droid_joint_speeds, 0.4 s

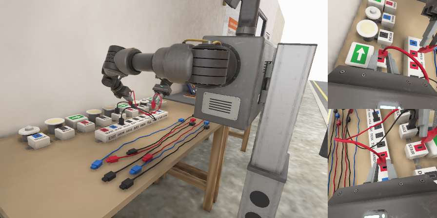R joints 94 45 -110 99 -32 25 63, 542 -154 106, -1 73 -69, 100 1 0, 23. L joints 89 -1 -112 42 -29 43 69, 686 -82 104, 0 -73 -69, -100 0 0, 23. Torso joints 746. Base. Camera -130 756 400, 53 -80 -28, -82 -57 7

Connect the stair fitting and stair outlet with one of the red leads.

[-0.03, 0.00, -0.01, -0.01, 0.02, -0.01, -0.02, 1.00, -0.03, -0.02, -0.01, -0.04, 0.01, 0.01, -0.01, 1.00, 0.000, 0.000, 0.000, 0.000]
